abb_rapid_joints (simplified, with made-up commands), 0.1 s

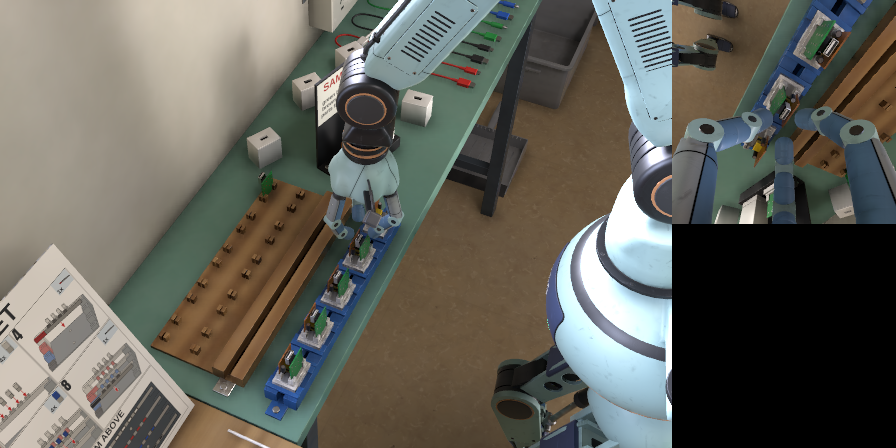R joints -4 14 128 -1 30 16, 365 28 98, 2 0 -100, 98 -20 2, 24, tips 0 -20 147, 17 10 147, -17 10 147. Torso joints 292. Base. Camera 215 805 1031, 15 -63 -76, -97 -23 0
MoveAbsJ [-4.2,14.2,127.8,-1.0,29.8,16.4], v10, fine, tool0;
g_MoveTo 23.6;
Set_thumb [0.0,-20.1,146.7];
Set_index [16.9,10.1,147.0];
Set_middle [-16.8,9.8,147.0];
Set_torso [292.1];
Set_base [0.0,0.0,0.0];

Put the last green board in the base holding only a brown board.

MoveAbsJ [-0.6,17.5,121.2,-0.1,33.2,12.2], v300, fine, tool0;
g_MoveTo 24.1;
Set_thumb [0.0,-20.4,146.7];
Set_index [17.2,10.5,147.0];
Set_middle [-17.1,10.2,147.0];
